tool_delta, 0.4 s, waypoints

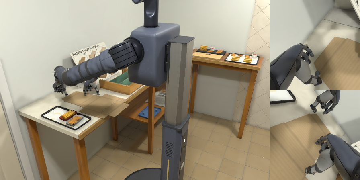R -321 709 1440, 14 99 -2, -97 14 19, 57, tips 15 -2 124, 16 96 125, 6 43 74, -10 40 66, -22 39 59. L -504 697 1411, 14 99 -4, 61 -12 -78, 31, tips 15 -15 111, 16 -79 112, 6 -43 74, -10 -41 66, -21 -39 60. Base. Camera 1591, -1 43 90, 100 2 0

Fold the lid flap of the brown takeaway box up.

R500500509504500500504t500500500i502508499m500499500r500500500l500500500 L496489517500500499499t501499496i500501496m500500499r500500500l500500500 B500500500
